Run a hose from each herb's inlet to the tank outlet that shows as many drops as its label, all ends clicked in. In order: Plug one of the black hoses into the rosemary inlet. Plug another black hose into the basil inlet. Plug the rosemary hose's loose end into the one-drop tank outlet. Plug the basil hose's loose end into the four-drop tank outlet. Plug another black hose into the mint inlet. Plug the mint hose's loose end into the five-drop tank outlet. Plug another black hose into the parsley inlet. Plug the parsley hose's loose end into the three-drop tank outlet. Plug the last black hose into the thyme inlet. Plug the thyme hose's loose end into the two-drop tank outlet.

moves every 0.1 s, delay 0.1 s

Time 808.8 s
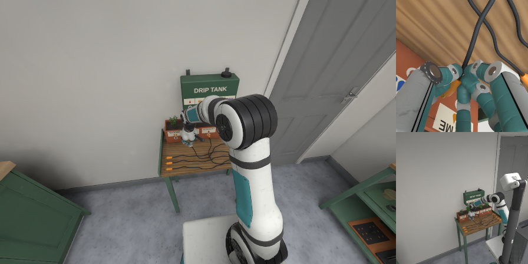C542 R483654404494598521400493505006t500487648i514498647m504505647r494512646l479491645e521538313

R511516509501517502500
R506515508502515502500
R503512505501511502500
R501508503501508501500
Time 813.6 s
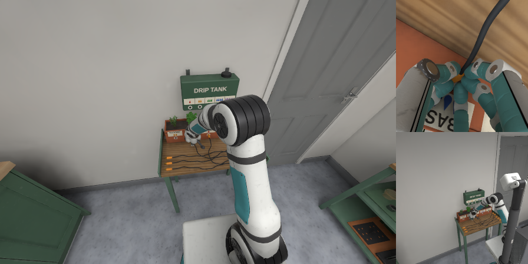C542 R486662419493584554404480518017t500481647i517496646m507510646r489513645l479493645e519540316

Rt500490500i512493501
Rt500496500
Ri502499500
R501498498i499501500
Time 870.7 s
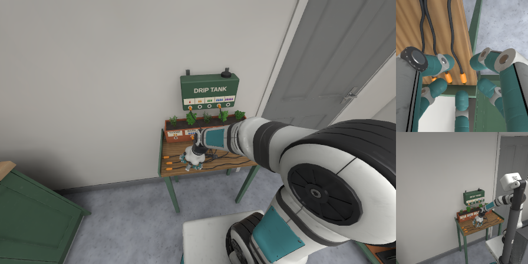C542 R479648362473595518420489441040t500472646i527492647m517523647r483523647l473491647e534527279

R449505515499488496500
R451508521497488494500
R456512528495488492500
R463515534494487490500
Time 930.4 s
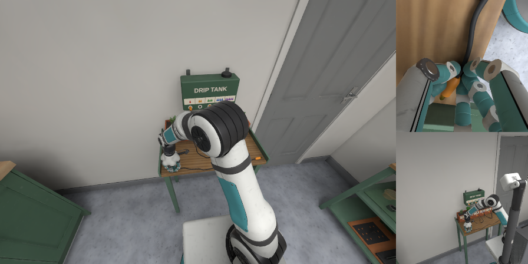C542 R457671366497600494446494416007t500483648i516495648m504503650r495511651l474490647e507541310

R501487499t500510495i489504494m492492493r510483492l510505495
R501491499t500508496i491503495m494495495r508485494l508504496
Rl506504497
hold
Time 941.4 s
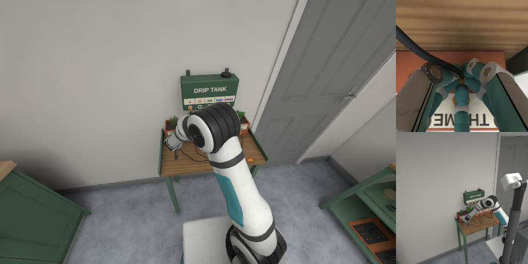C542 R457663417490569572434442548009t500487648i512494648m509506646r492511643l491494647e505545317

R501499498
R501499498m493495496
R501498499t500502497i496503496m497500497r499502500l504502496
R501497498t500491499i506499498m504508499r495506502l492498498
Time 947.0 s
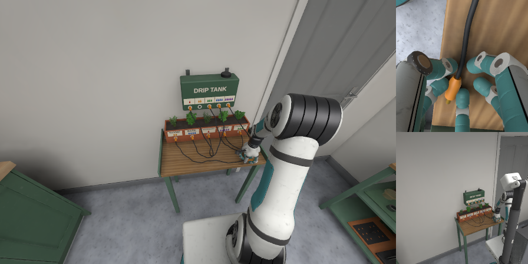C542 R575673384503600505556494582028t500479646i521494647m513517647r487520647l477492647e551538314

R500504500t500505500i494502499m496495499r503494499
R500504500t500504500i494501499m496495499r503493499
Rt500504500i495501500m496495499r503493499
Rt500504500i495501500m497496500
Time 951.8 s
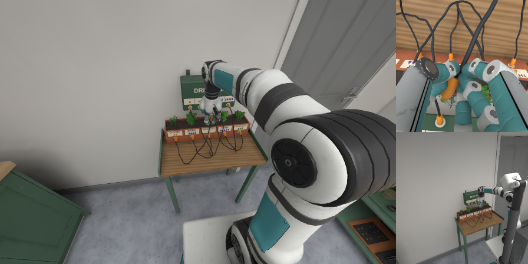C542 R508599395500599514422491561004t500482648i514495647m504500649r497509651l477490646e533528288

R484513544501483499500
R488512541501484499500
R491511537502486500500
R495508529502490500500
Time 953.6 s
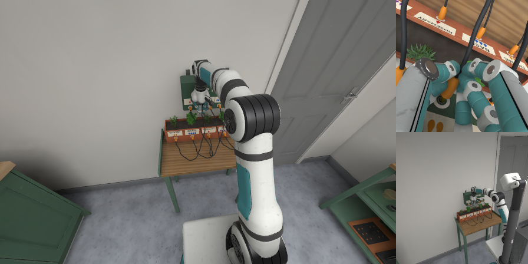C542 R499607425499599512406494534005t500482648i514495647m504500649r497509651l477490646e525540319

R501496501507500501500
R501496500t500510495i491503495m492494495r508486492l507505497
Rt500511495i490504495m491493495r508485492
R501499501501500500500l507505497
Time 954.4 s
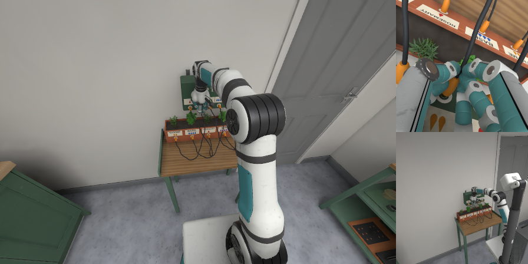C542 R499606426498598519406491534005t500483648i514496647m504501649r497509651l478490646e526539316

R501498501503500501500t500512494i487504493m489490493r510482490l509506496
R501498502511500502500m489490492r510481489l510506495
R501498503517500503500t500513493i487505492
R500498504518500503500
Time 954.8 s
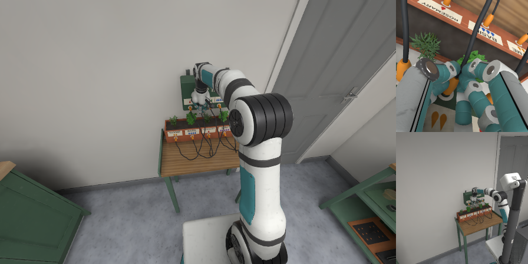C542 R499606427496595531407485532004t500483648i513495647m504501649r497509651l480489645e527535309

R500498507518500502500
R499498510517500502500m489489492
R499497512514500503500
R499497513508500502500t500510495i492503496m492494495r507486493l501506499
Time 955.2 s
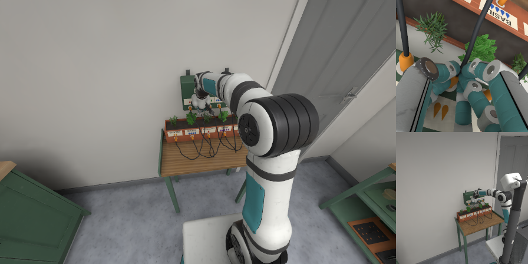C542 R498606430493585552407475528004t500482648i514495647m504499648r497507651l483490644e529532302

R499498515
R500498514t500511495
R500499513i490505495
hold
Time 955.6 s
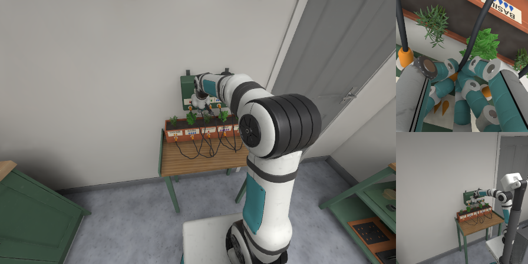C542 R498605431493585552408475529006t500479649i515493648m505497647r497505650l483495643e529532303

hold
hold
hold
R501500504
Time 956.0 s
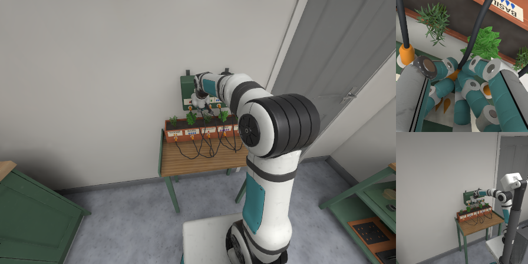C542 R498605432493585553408475529006t500478650i516493648m505497647r497505650l483495643e529532303

R501500500
R501500498
R501499498m493497497r507490494
R501499498t500509495i495503496m498503500r503496497l498499501
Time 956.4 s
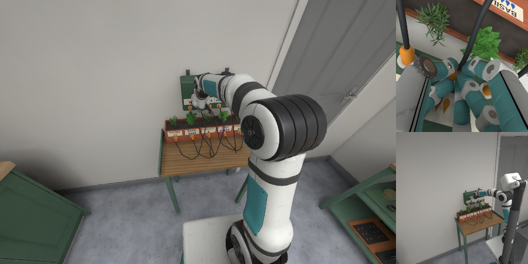C542 R498605430493584554407474528005t500479650i515494648m504498647r496505650l483495643e529531300

R501498498t500500496i505500498m507515501r494508498l494498502
R501495496t500494497i511498499m509518498r487518498l491497503
R502492493t500492498i511497500m513524501r489516496
R503487488m511519500
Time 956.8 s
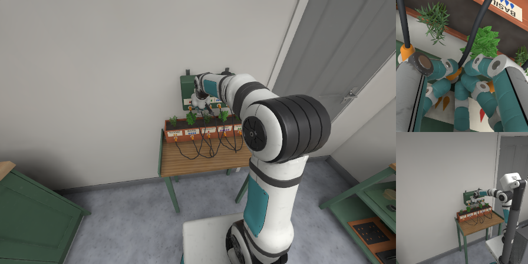C542 R498603428493584554407474528024t500475646i522493646m509511646r487517648l476492646e530530298

R504483484t500497500m507512500
R508484477501501500500i502500500m503505499
R513486470501503500500
R521487465501504501500
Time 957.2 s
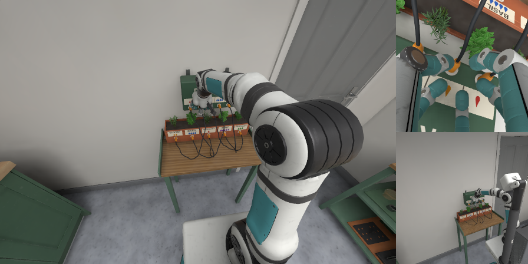C542 R501596418494583555408474529040t500472646i527491647m516522647r484523647l474492646e533528287

R529487465502504501500
R537488469502504500500
R542490474502504500500
R546493480502505500500
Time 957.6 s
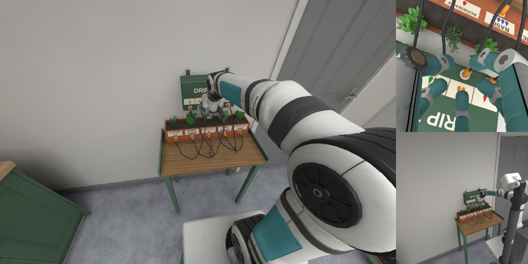C542 R516591405496581559410472534040t500472646i527492647m516523647r484523647l474492646e538526269

R548494485501505500500
R549496489501504501500
R550497492502505501500
R546498495502505500500
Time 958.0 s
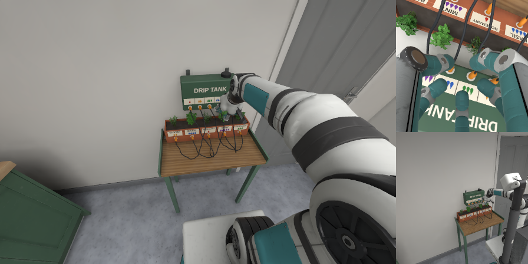C542 R538590400499579561413469539040t500472646i527492647m516523647r484523647l474492646e537527261

R541498497502504500500
R532499499503503500500
R522500499503502499500
R512500499
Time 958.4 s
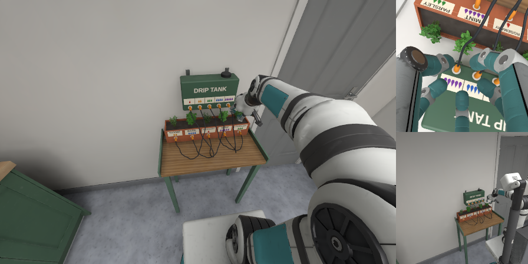C542 R552589399502577564415468542040t500472646i527492647m516523647r484523647l474492646e535527259

hold
hold
hold
hold
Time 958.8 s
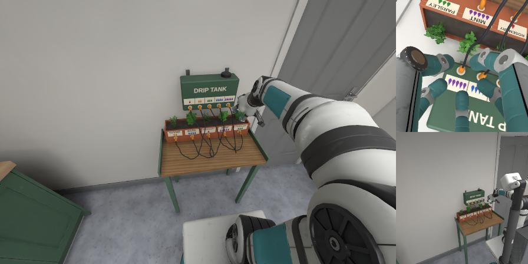C542 R553589399503577564415468542040t500472646i527492647m516523647r484523647l474492646e535527259

hold
R500500500
hold
hold
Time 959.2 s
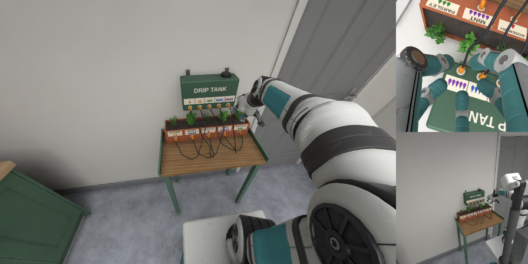C542 R552589399503577564415468542040t500472646i527492647m516523647r484523647l474492646e535527259

R501500500
hold
hold
hold
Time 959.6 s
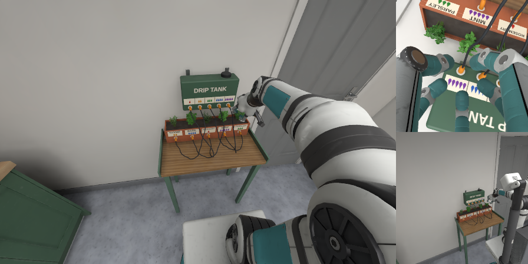C542 R553590399503577564415468542040t500472646i527492647m516523647r484523647l474492646e535527259

done
